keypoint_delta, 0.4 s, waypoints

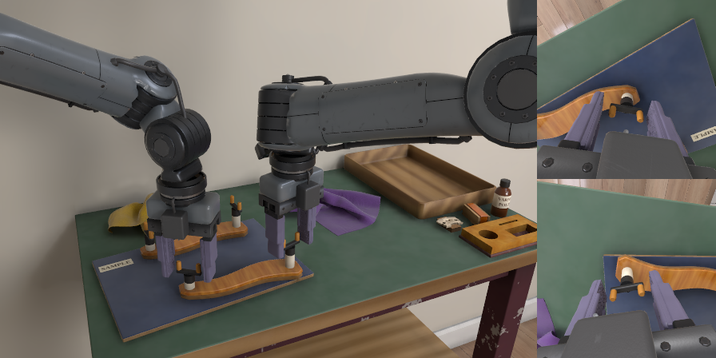R 37 410 669, 0 100 0, -76 0 -65, 55. L -121 421 609, 0 100 0, -98 0 20, 55. Base. Camera 480, 0 41 91, 100 0 0

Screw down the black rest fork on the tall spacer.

R500500500466500523534500478 L501499501503500461497500541 B500500500
